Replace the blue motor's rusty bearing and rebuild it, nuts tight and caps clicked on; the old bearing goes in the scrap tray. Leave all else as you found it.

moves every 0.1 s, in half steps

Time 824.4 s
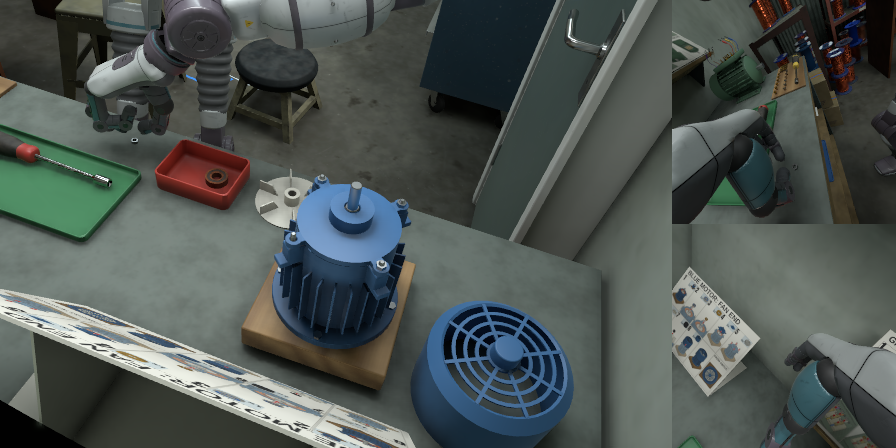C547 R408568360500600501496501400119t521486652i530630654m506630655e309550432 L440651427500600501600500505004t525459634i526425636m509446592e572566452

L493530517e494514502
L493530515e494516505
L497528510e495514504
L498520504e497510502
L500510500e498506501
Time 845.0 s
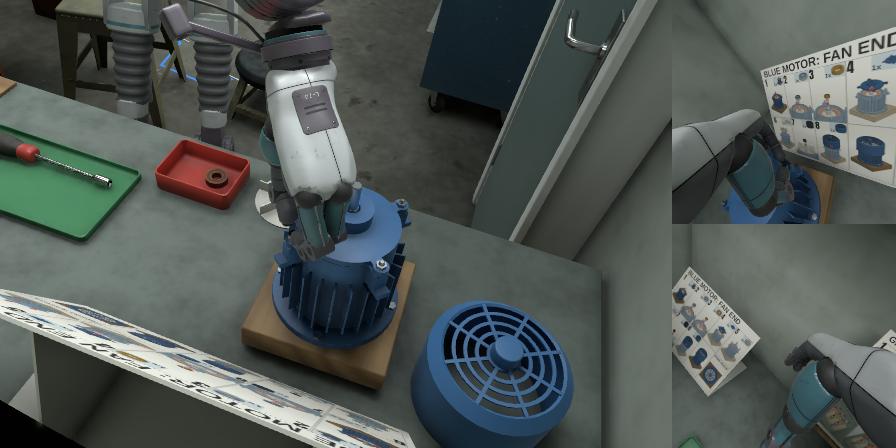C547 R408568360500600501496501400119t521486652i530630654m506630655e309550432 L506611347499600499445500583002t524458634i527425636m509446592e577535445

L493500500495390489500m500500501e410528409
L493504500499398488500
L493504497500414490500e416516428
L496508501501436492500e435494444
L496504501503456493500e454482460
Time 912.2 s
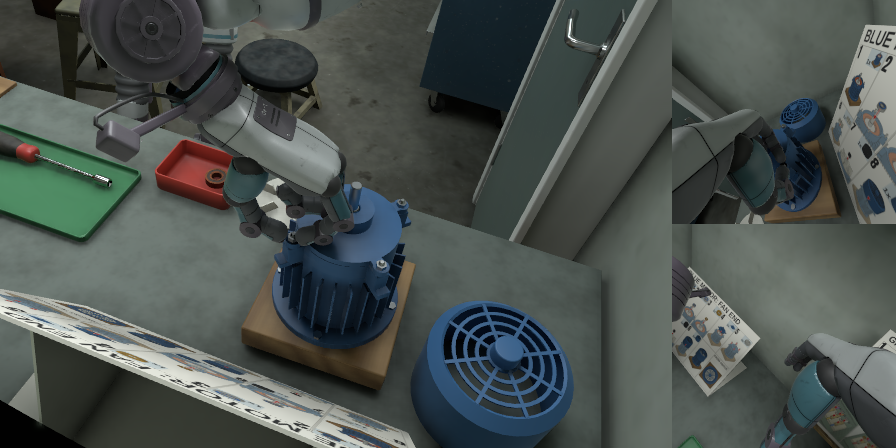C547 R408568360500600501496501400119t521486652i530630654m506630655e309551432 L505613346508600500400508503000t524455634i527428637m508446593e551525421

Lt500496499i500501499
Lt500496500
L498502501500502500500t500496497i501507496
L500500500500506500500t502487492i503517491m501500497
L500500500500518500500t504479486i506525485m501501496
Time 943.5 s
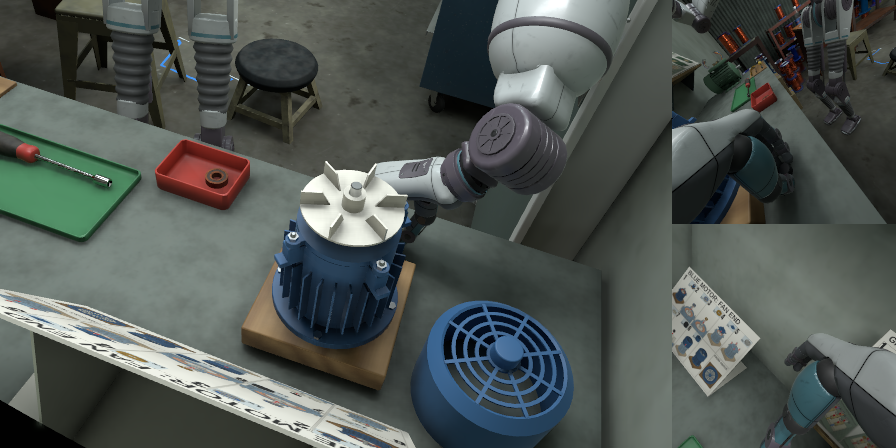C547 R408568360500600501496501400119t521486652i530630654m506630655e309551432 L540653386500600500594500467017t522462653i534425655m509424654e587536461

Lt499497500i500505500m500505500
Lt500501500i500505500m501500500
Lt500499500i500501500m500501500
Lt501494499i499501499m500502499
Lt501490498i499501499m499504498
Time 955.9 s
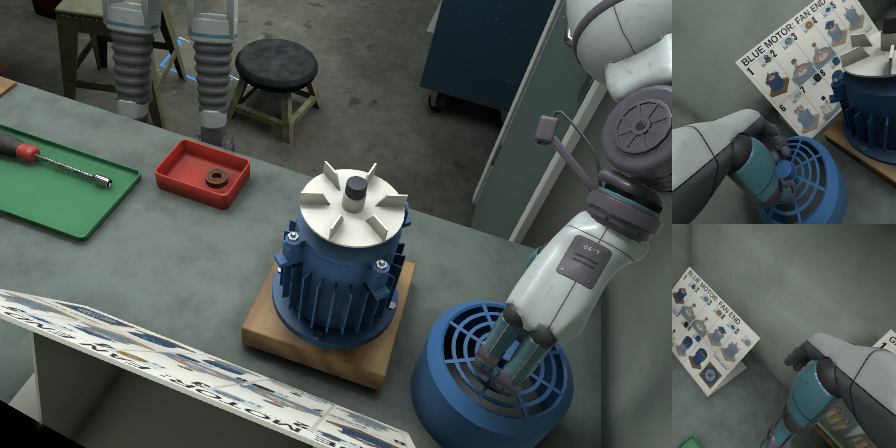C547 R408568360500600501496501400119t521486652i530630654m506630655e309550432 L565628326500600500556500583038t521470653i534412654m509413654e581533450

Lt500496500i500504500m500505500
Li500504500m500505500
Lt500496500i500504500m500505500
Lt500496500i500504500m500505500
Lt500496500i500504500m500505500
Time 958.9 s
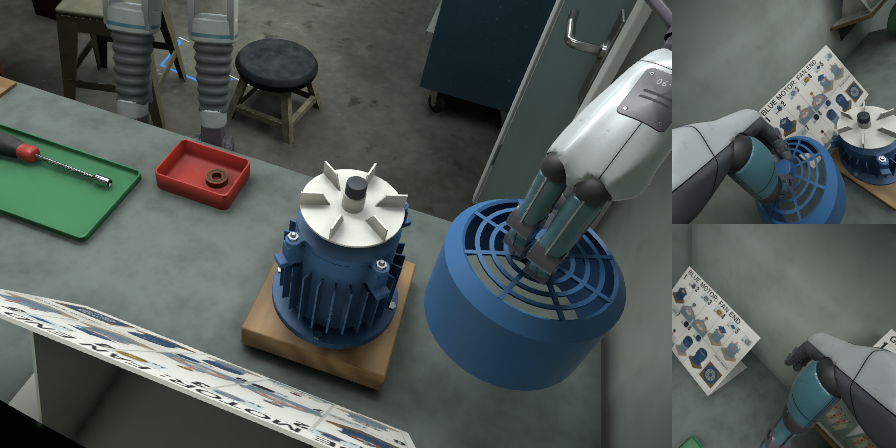C547 R408568360500600501496501400119t521486652i530630654m506630655e309551432 L559585330500600500568500573021t521463653i534423654m508420654e586515458

L459404525501516502500e505468514
L452412529503516500500
L446414531501516502500
L436426538501516502500
L428442544503516500500e506482515
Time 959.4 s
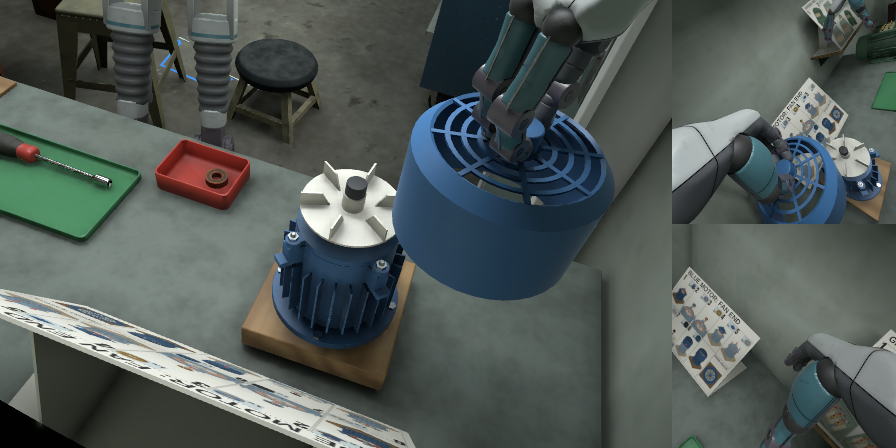C547 R408568360500600501496501400119t521486652i530630654m506630655e309550432 L545562339500600499578500562021t521463653i534423654m508420654e588508462

L420466550503514500500e507484517
L415492554501514502500e508494514
L420518550501512502500e508504514
L430536543501510502500e506512508
L449542532501506502500e504510505
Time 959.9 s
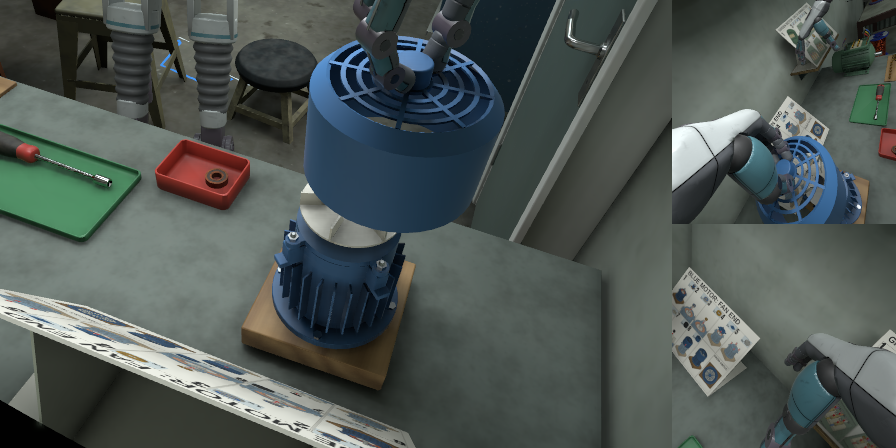C547 R408568360500600500496500400119t521486652i530630654m506630655e309550432 L525561352500600500585500553021t521463653i534423654m508420654e591507466

L470540519501504502500
L486518508
hold
hold
hold
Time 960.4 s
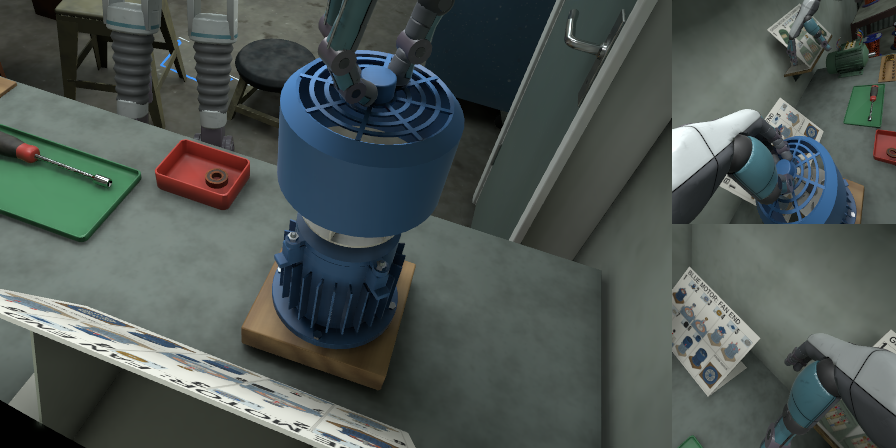C547 R408568360500600501496501400119t521486652i530630654m506630655e309550432 L520567355500600500586500551021t521463653i534423654m508420654e591509467

hold
Lt503470489i497517494
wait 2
L500512500
L501528502
L501548502
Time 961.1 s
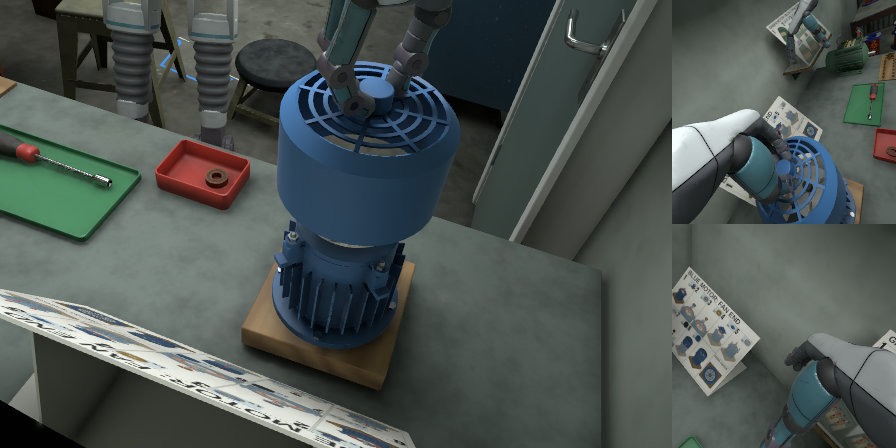C547 R408568360500600501496501400119t521486652i530630654m506630655e309550432 L520571355500600500586500551021t521463653i534423654m508420654e591510466

L501558502
L500554500
L500542500e499508496
L498532501e499500498
L498528501
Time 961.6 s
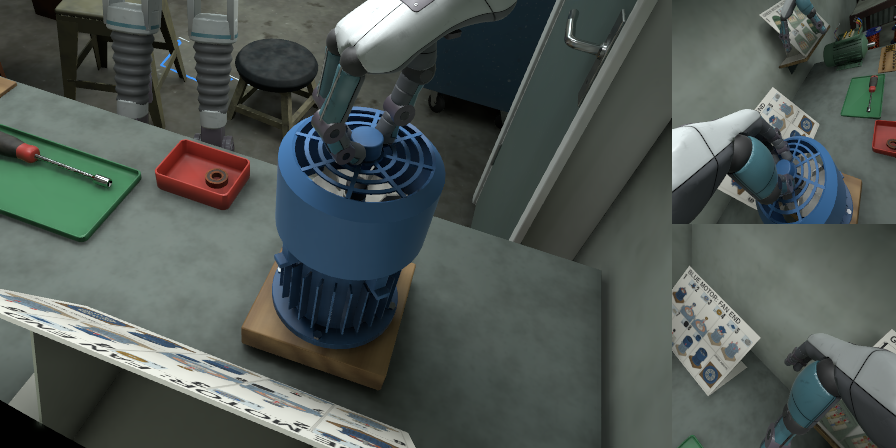C547 R408568360500600501496501400119t521486652i530630654m506630655e309551432 L520584355500600500586500551021t521463653i534423654m508420654e591513466

L500526500
L501530502501500502500
L500518500
hold
hold
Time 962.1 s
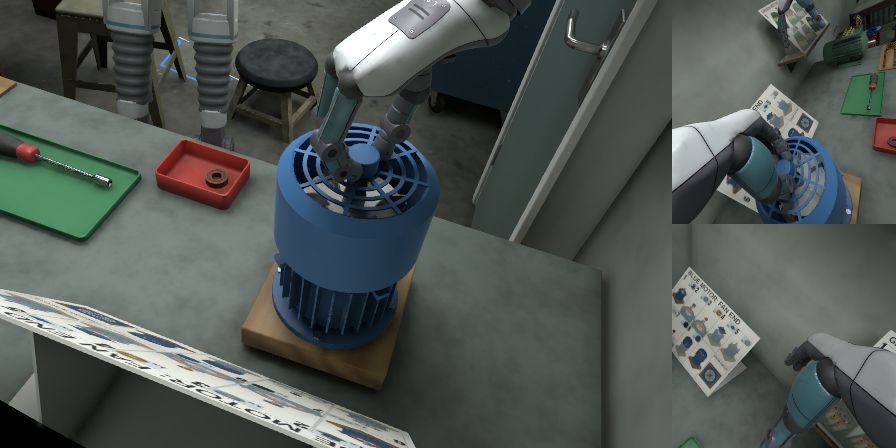C547 R408568360500600501496501400119t521486652i530630654m506630655e309550432 L521588354499600501586501551021t521463653i534423654m508420654e591515465

hold
hold
L500506500
L500514500
L500518500
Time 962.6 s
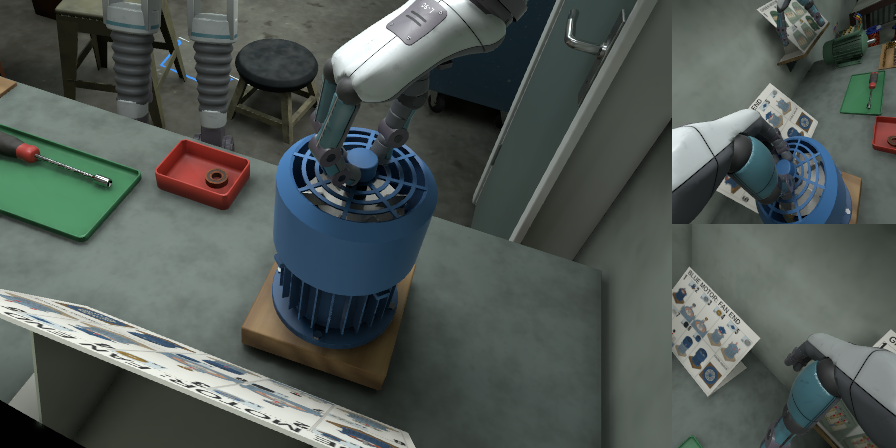C547 R408568360500600501496501400119t521486652i530630654m506630655e309550432 L520590355499600501586501551021t521463653i534423654m508421654e591515465

L500516500
L501518502t502470489
L501524502
L501530502
L502536499t504468488i498515494m500514494
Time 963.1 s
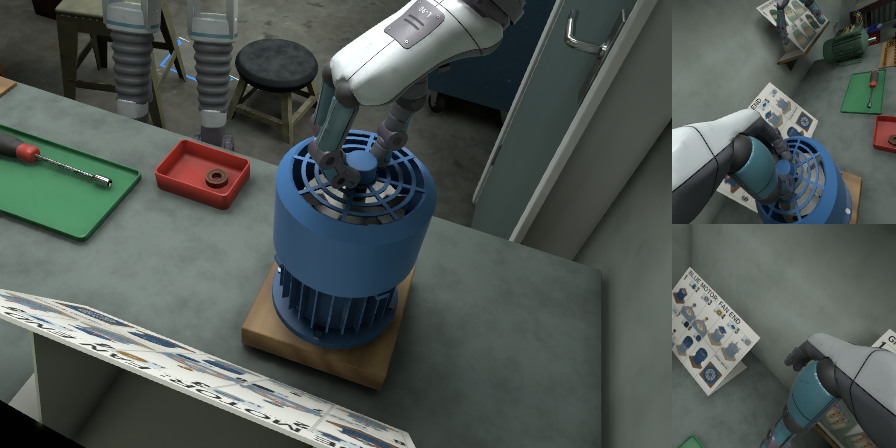C547 R408568361500600501496501400119t521486652i530630654m506630655e309550432 L520591355499600500586500552021t521463652i534423654m508421653e590516465

L501536502
L501536502
hold
hold
hold
L501526502
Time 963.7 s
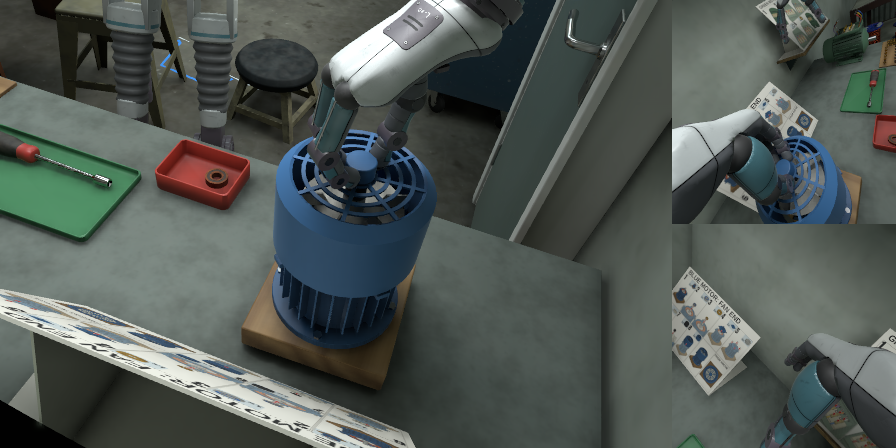C547 R408568361500600501496501400119t521486652i530630654m506630655e309550432 L520591355500600501586500552021t521463652i534423654m509421653e590516464

L501516502
L501506502
L501498502e502494503
L498494501
L498490501
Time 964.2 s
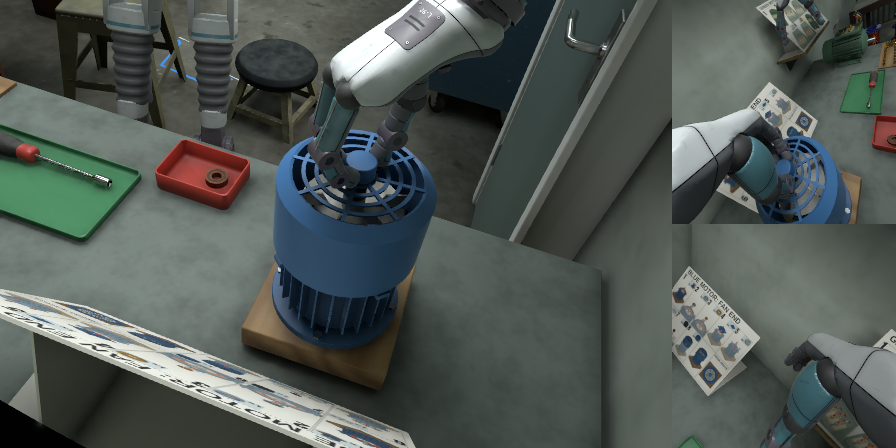C547 R408568360500600501496501400119t521486652i530630654m506630655e309551432 L520591355499600501586500551021t522463652i534423654m509420653e591515465

hold
hold
hold
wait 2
L498496501t501484495i498508498m500508497
L498500501t499500500i499500500m500501500
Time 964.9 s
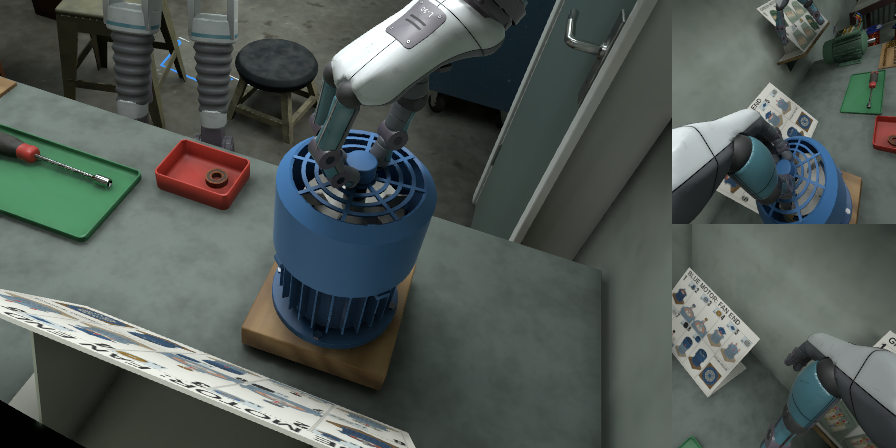C547 R408567360500600500496500400119t521486652i530630654m506630655e309550432 L520591354499600500586501551022t522463653i534422654m509420654e591515465

Lt500501500i500499500m500499500
hold
L501504502t500500499i500499500m500499500
Li500499500m500499500
Lt500504500i500495500m500495500
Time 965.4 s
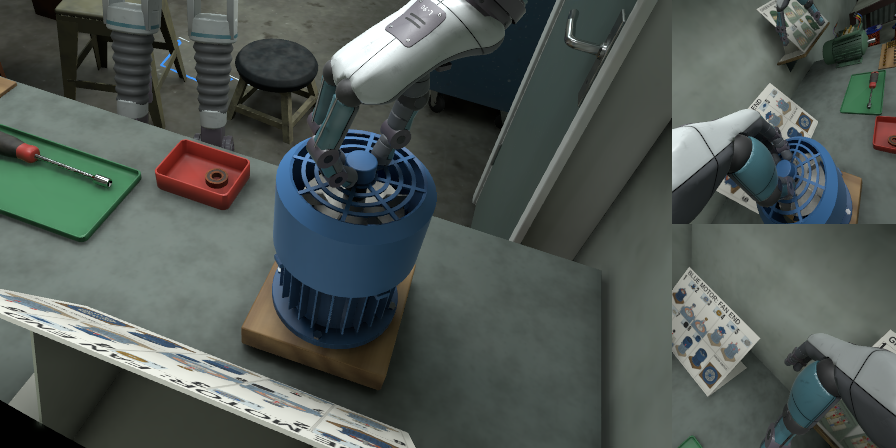C547 R408568360500600501496501400119t521486652i530630654m506630655e309550432 L520590355499600500586501551026t521466652i534420654m509418654e591515465

Lt500509501i500489500m500490500
Lt500510501i500489500m500490500
Lt500506500i499493500m500495500
Lt500502500
L500498500
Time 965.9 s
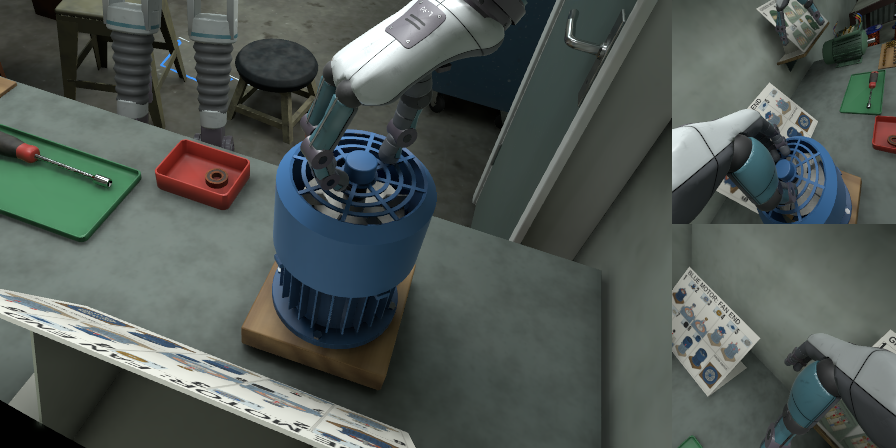C547 R408568360500600501496501400119t521486652i530630654m506630655e309550432 L520591355499600501586501551046t521475653i534409654m509408654e591515465

L500478500
L501456502
L509440513
L519440530e516484536
L537452555e527492562
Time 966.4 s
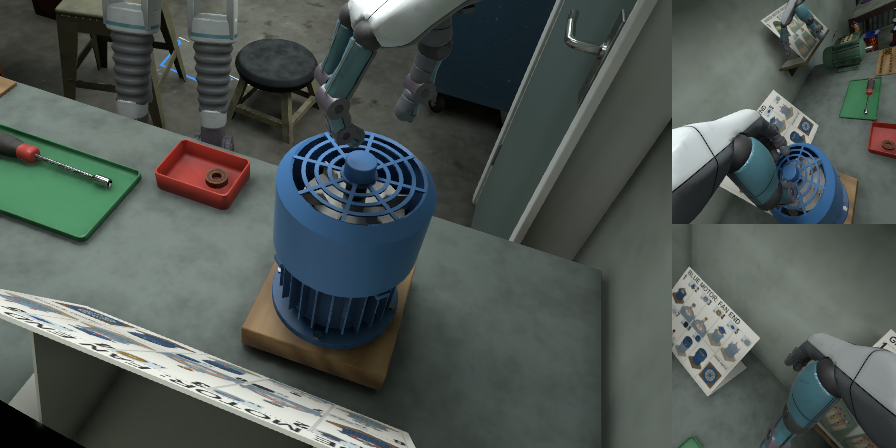C547 R408568360500600501496501400119t521486652i530630654m506630655e309550432 L523578359499600500586501551046t521475653i534409654m509408654e593513470

L552468576e534506581
L560486587e535518593
L560488583
L547492569
L533496550
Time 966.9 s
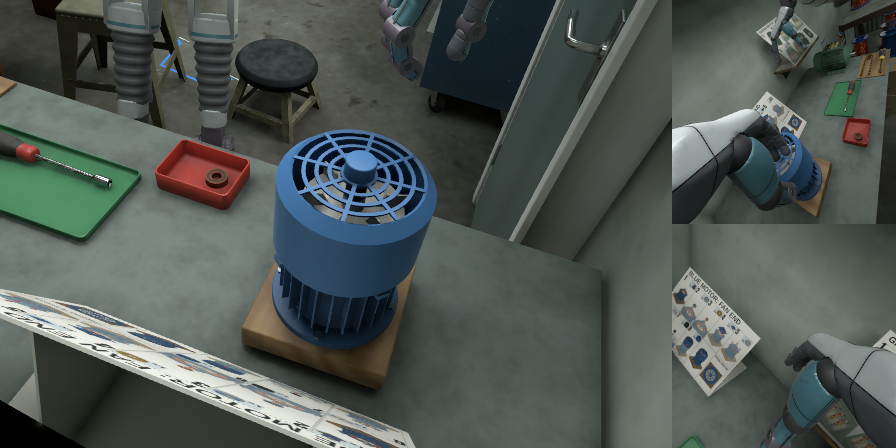C547 R408568361500600501496501400119t521486652i530630654m506630655e309550432 L538574380499600500586501551046t521475653i534409654m509408654e601517493

L518496524
hold
L499502498
hold
hold
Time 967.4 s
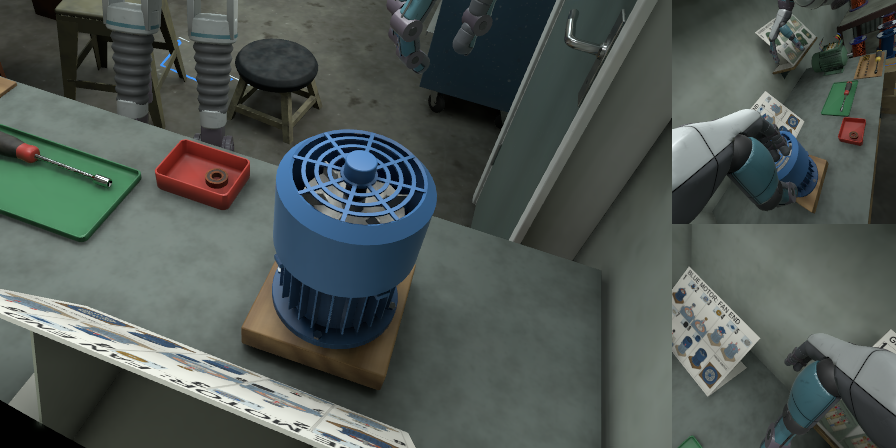C547 R408568360500600501496501400119t521486652i530630654m506630655e309550432 L539573381499600500586501551046t521475653i534409654m509408654e602518496

hold
hold
hold
hold
hold
hold
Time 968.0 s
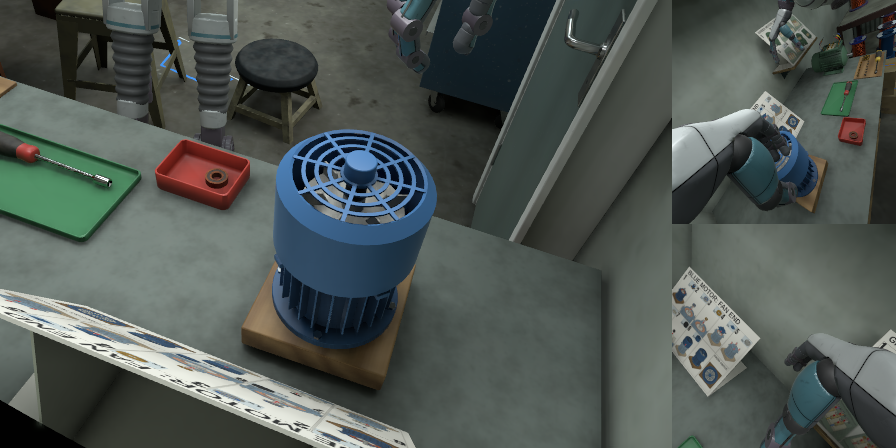C547 R408568360500600501496501400119t521486652i530630654m506630655e309550432 L539573381499600501586501551046t521475653i534409654m509408654e602518496

hold
hold
hold
hold
hold
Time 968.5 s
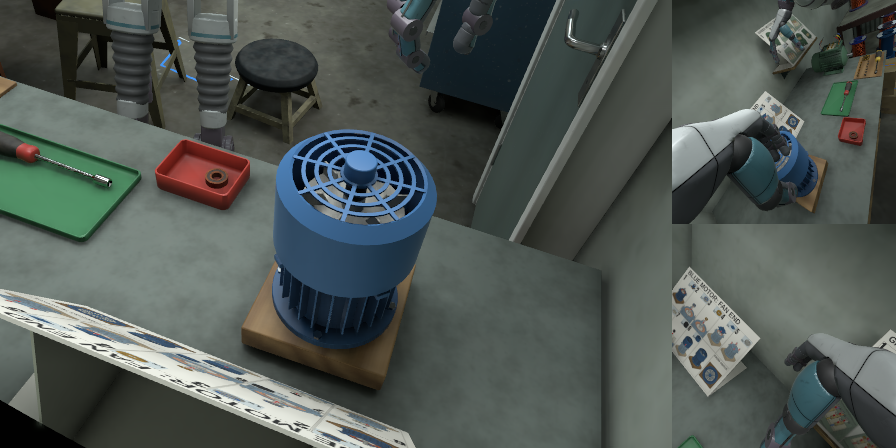C547 R408568360500600501496501400119t521486652i530630654m506630655e309550432 L539573382499600501586501551046t521475653i534409654m509408654e602518496

done
